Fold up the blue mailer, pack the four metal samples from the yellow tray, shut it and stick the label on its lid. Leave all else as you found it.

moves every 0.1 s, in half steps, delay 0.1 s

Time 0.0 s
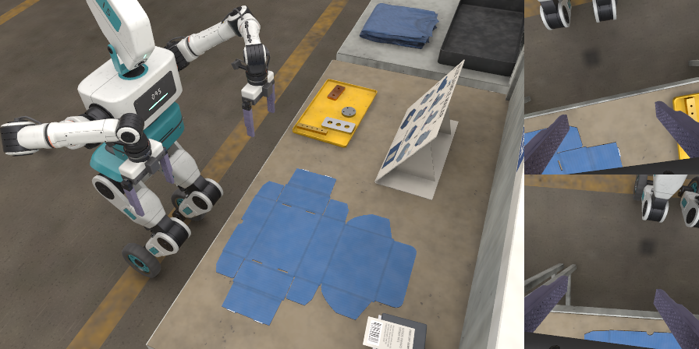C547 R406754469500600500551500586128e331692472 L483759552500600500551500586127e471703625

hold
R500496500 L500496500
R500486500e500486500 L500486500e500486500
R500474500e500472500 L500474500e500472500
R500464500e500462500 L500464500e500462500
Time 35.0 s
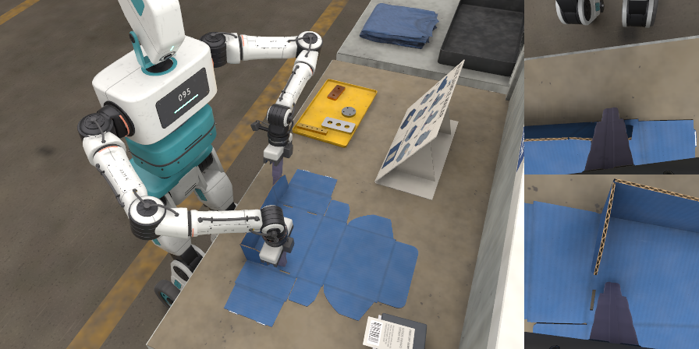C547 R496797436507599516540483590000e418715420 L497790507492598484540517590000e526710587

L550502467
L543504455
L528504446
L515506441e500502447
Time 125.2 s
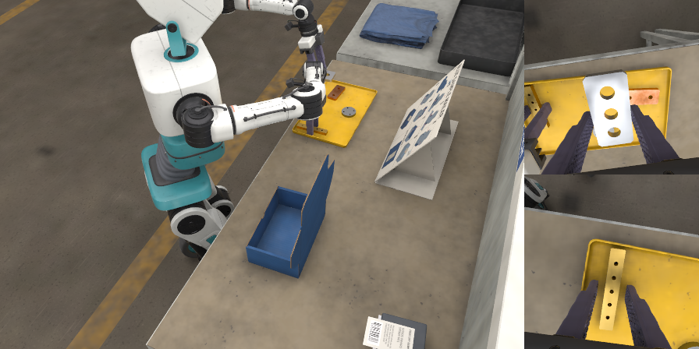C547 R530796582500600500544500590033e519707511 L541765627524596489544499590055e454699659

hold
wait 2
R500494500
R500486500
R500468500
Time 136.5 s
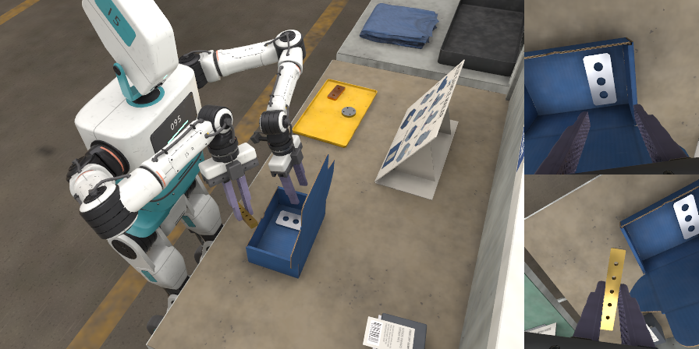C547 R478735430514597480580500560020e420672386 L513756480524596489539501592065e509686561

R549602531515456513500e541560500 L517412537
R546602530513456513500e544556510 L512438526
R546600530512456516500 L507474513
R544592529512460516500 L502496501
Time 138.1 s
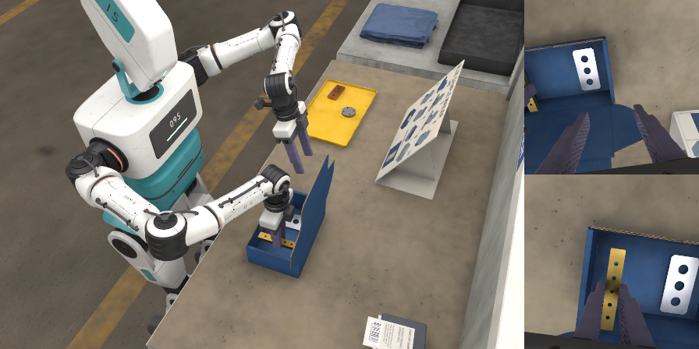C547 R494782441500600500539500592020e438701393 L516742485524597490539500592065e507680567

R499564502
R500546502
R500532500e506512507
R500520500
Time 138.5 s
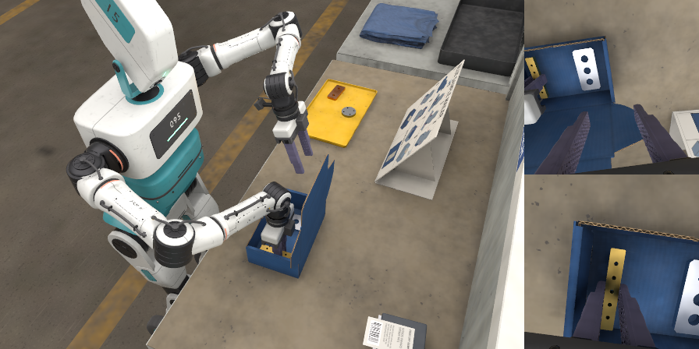C547 R494795441500600500540500592020e439707395 L516742485524597490539500592065e507680567

hold
hold
hold
R498500500500500500511 L509510537500490502497
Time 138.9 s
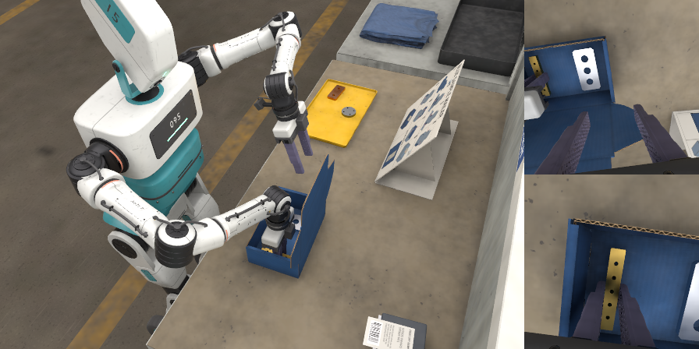C547 R495797441500600500540500592020e440707395 L516742485524597490539500592065e507680567

L520520575501480504500
L527526603501474506500
L530530614501470506500e471524593
L533532620501466506500e463524593
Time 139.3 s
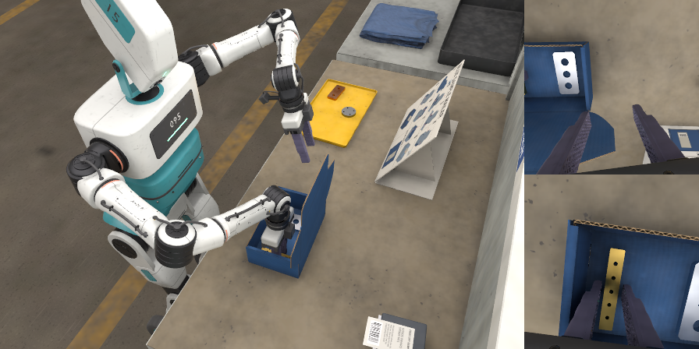C547 R494797441500600500540500592031e439707395 L521748506522597494522501598062e503685584

L533530620501466506500
R502490500 L531530620502468508500
R502476500 L531532620504468507500
R500450500 L533532620501468506500
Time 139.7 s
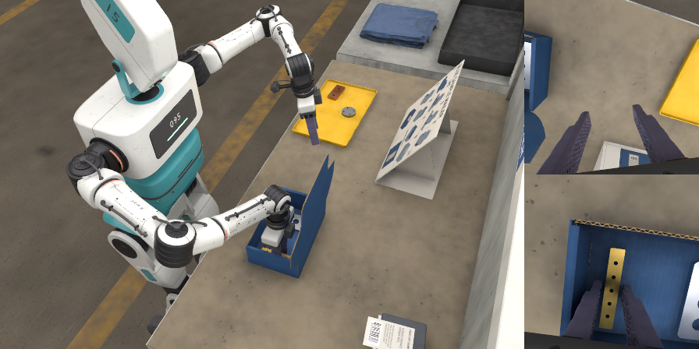C547 R495794441500600500540500592031e439706394 L529754532518598500496501600062e493693603

R500430500 L532530618501468504500
R500418500 L530530618501468506500
R500418500e495452497 L532530618499468506500
R500448500e498466500 L532530618499468504500
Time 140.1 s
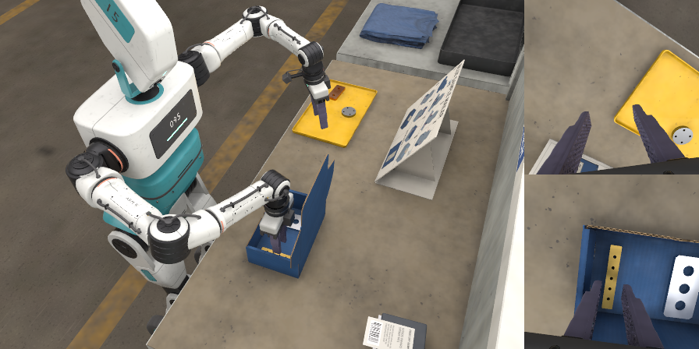C547 R495776441501600500540500592031e438697393 L537762562512599503469501595062e481699615

Re500490502 L532530618499468504500
L532530616499468504500
L532530616499468504500
L532530618499468504500
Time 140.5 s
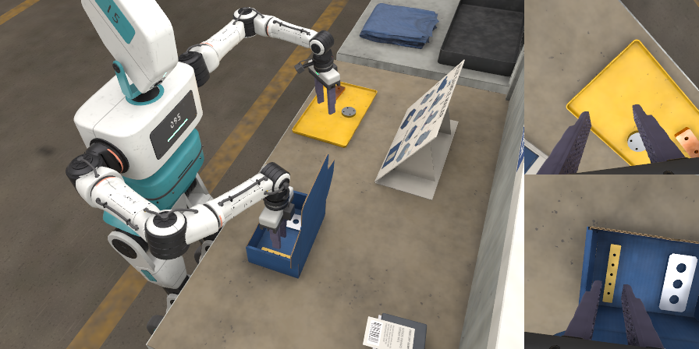C547 R495775441500600500540500592031e438695393 L544769588507600504447501585062e473702620

L532530618499468504500
L532530616497468505500
L532530616497468503500
L532530616499468502500
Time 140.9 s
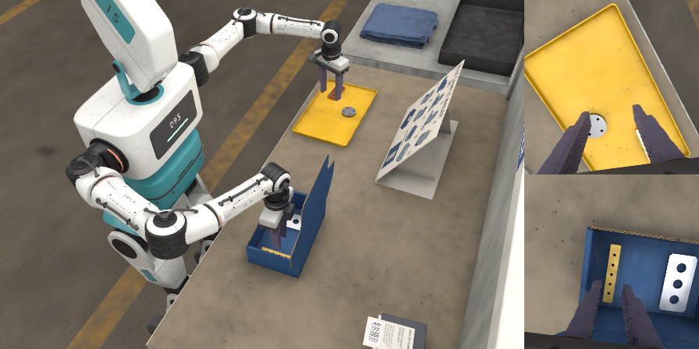C547 R495775441500600500540500592031e438696393 L551776614502600502428500569062e474702620

L533528611499470502500e541492474
L530524598498474500500
R500500500 L525520580498478500500
L517514545500488500500
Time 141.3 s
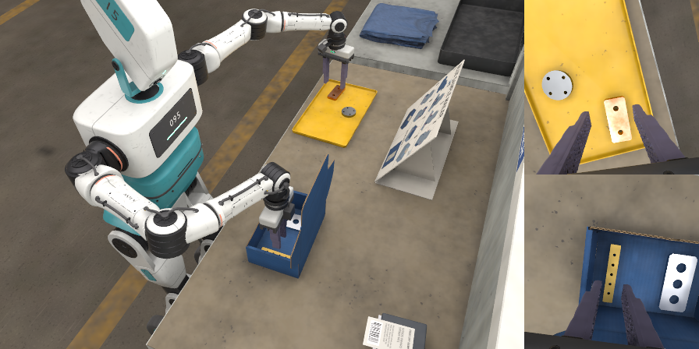C547 R494775441500600500540500592031e438695393 L556781634500600499416500554062e484702612

L509504512
hold
hold
hold
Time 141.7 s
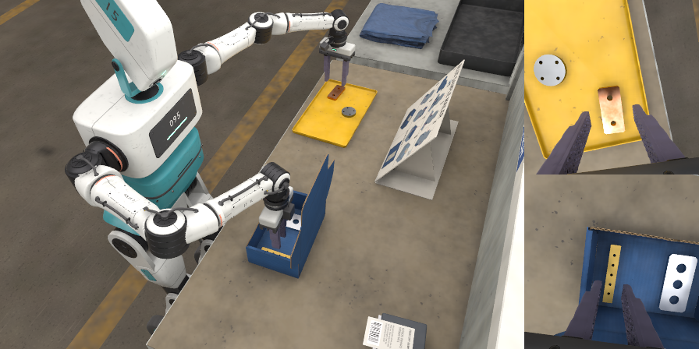C547 R494775441500600500540500592031e438695393 L557781634500600500416500554062e486703611

hold
L502500500
hold
hold
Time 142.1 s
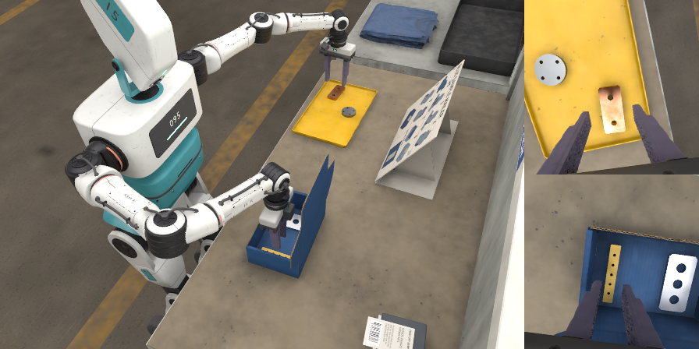C547 R495775441500600500540500592031e438695393 L557781634500600500416500554062e486703611

hold
L502526501500498500500
L505552503
L503560503
L500554502
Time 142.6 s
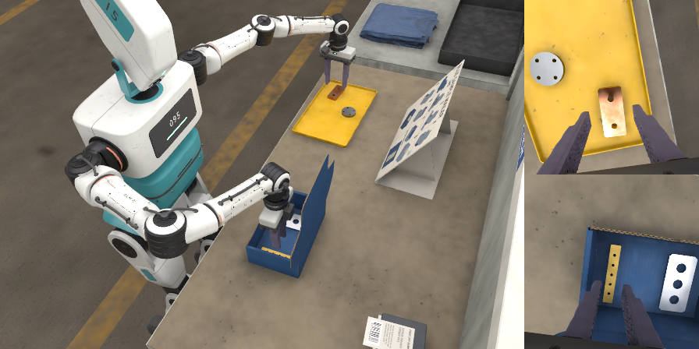C547 R495775441500600500540500592031e438695393 L557788635500600500416500553062e489706607

L500540502
L500528502
L500514500
hold
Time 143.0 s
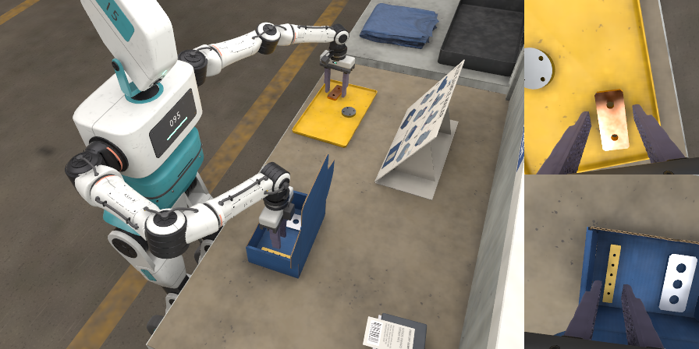C547 R495775441500600500540500592031e438695393 L557797635500600500415500553062e491710605

hold
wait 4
L500498500
hold
L500500502500500502500
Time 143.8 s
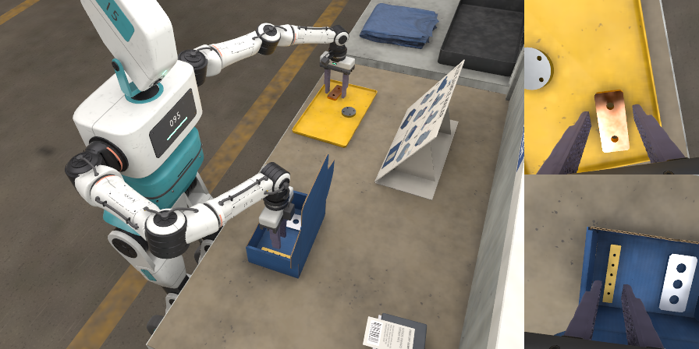C547 R494775441500600500540500592031e438695393 L557796635500600500416500554062e491710605

hold
hold
L500500500500500500460
L500500500500500500460
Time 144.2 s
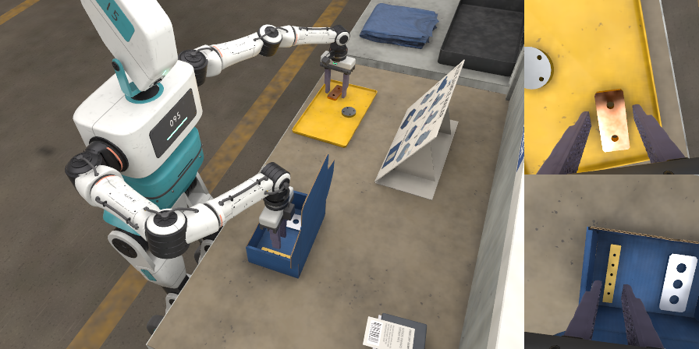C547 R494775441500600500540500592031e438695393 L558796635500600500416500554062e492711603

L500500498500500500460
L500500500500500500460
L500500500500500500490
L500500500500500500490
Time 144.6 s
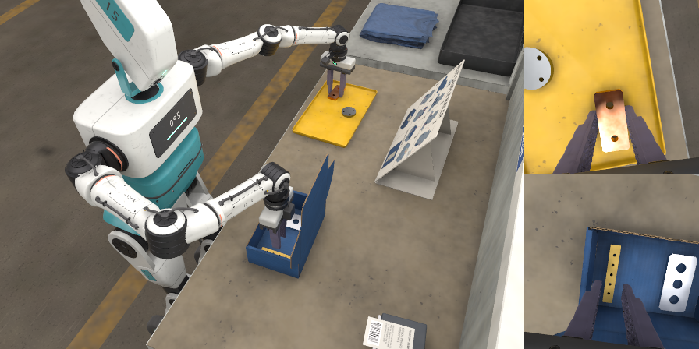C547 R494775441500600500540500592031e438695393 L558796635500600500416500554039e492711603

L500500500500500500490
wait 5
R472490484500502498500 L500494500
R439478467499504496500 L500486500
R414472457498506492500 L498466500
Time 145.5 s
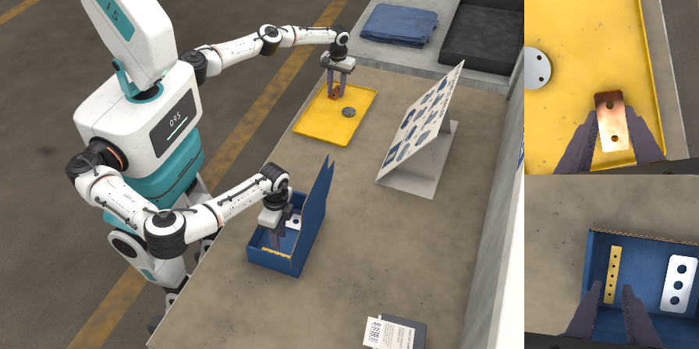C547 R490774439501600500541500591031e432693388 L558796635499600500416499554039e492710604

R401476456498506492500 L500450500
R392490462499504496500e405488440 L500434500
R390506471e413496453 L499430494
R411520480501496506500 L490452465498506499500
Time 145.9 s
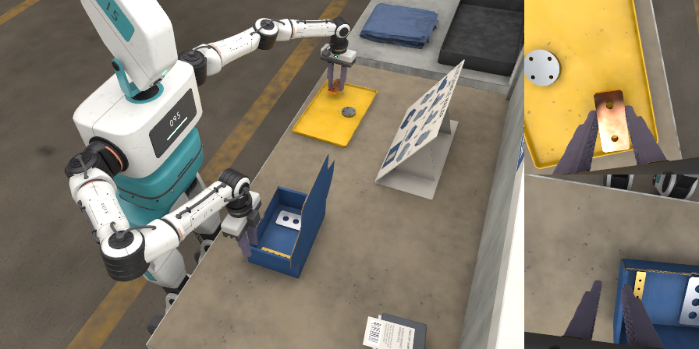C547 R465771430507600499544498590031e412691375 L557782635499600500416499554039e488704609

R435526485503492512500 L480480433496514499500
R450526487501492512500 L474490418494516499500
R470514493500496508500 L469488398494518499500
L464486383494522499500
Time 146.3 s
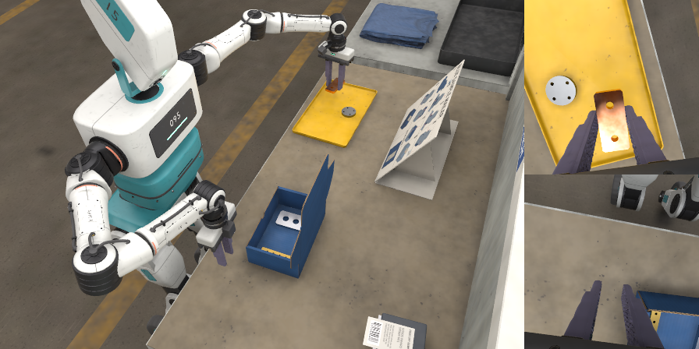C547 R454775427500600500540500592031e405693372 L552779617501600498422502563039e477702618

L460486376492524500500
L458486376492524500500
L458486376492524500500
L458486376494524499500
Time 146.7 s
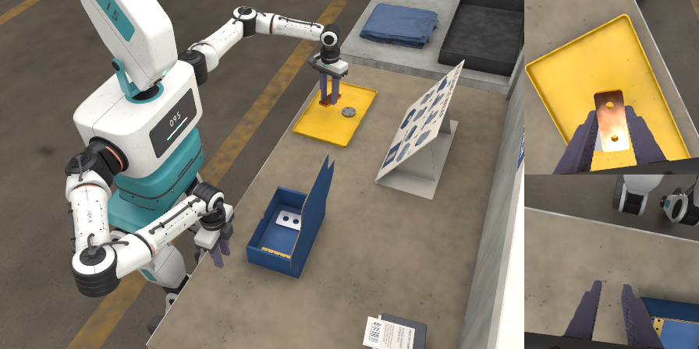C547 R454775427500600500540500592031e406693372 L544776594501600494433505574039e472701621

L458486376494524499500
L458484376494524499500
L456484377496524499500
L456486377496524499500
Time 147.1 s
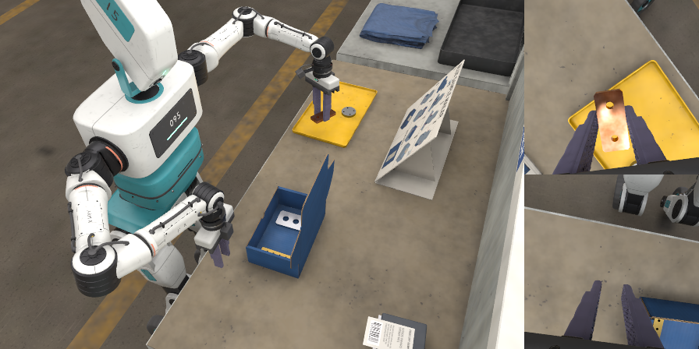C547 R454775427500600500540500592031e406693372 L535773567501600490448509585039e475701619

L456486379496524499500e546496470
Re500498502 L458486378498526499500e552492461
R500502500 L459486380498526499500
L459486380498526499500
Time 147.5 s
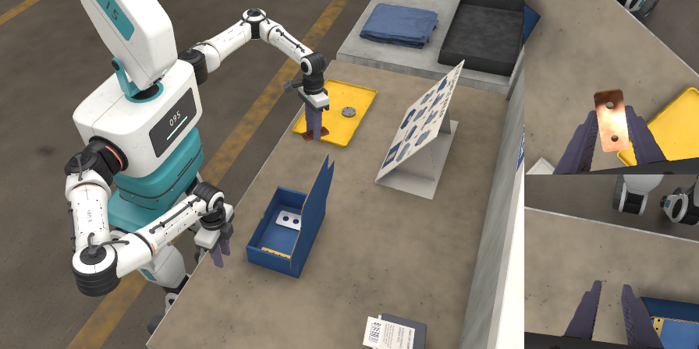C547 R454775427500600500540500592031e406693372 L525771540501599489465511593039e487700610

L457488381500526498500
L457488381501526496500
L459490380501526496500
L459492380501528498500e558488398
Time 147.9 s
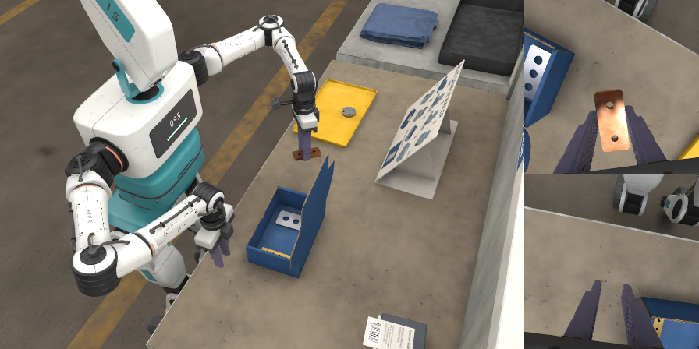C547 R454775427500600500540500592031e406693372 L516768514501599490485510598039e501699592

L461492380501528498500e551486385
L463492379501528498500e540490377
L463496379503530497500e529496374
L465500381505532497500e518498368
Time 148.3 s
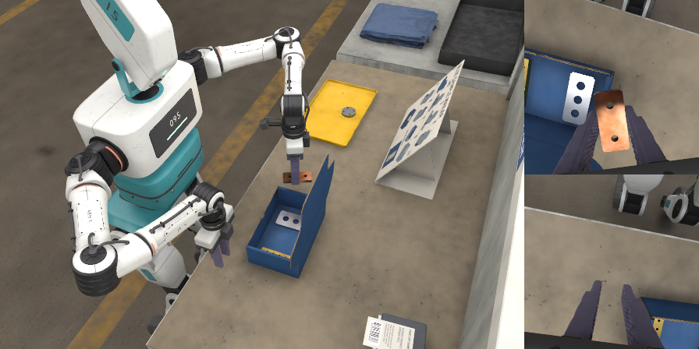C547 R454775427500600500540500592031e406693372 L507767487500600492506508599039e510697564

L467504380506534499500e504498363
L470506382506534499500e491498368
L475510397506530499500
L483508420504524499500
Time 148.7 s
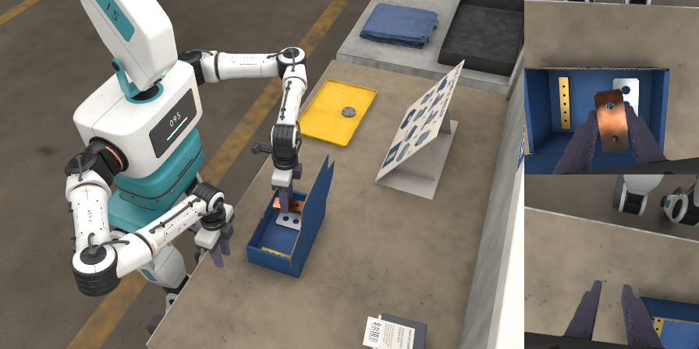C547 R454775427500600500540500592031e406693372 L499769461499600498531502595039e509698534

L492504457502514500500
L499500488
L502500501
hold
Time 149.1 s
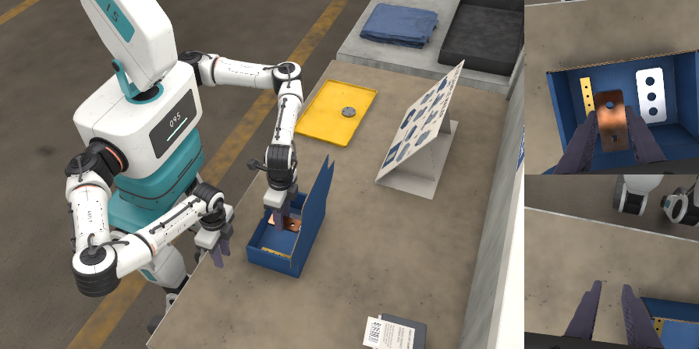C547 R454775427500600500540500592031e406693372 L498770453500600500539500592039e507698528

hold
L500502500
L500526500
L500556500
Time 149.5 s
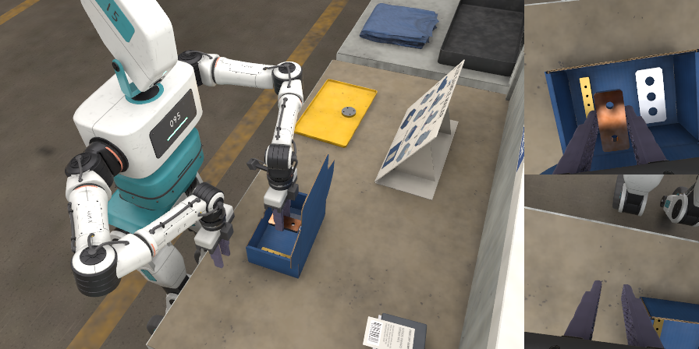C547 R454775427500600500540500592031e406693372 L498773453500600500539500592039e507700528

L498578500
L498584499500500498500e496536493
L500574500
L500558500
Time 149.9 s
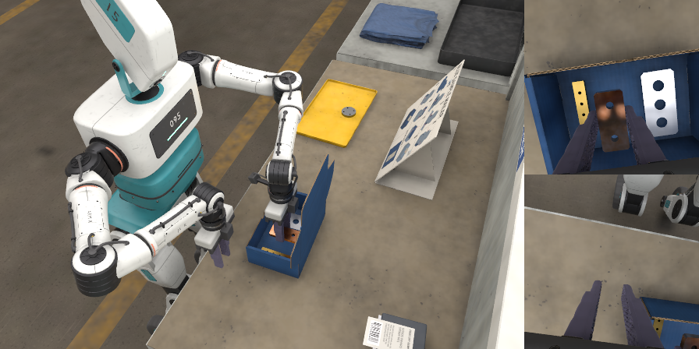C547 R454775427500600500540500592031e406693372 L497788453500600500539500592039e506708526

L498540500
L500526500
L500512500
hold
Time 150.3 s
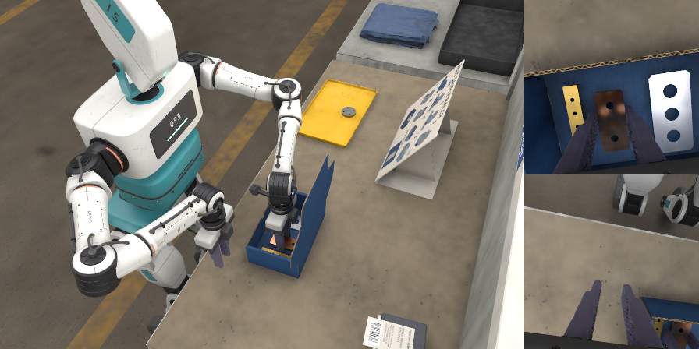C547 R454775427500600500540500592031e406693372 L498797453500600500539500592039e505712526

hold
L500502500500500500511
hold
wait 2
L500502500
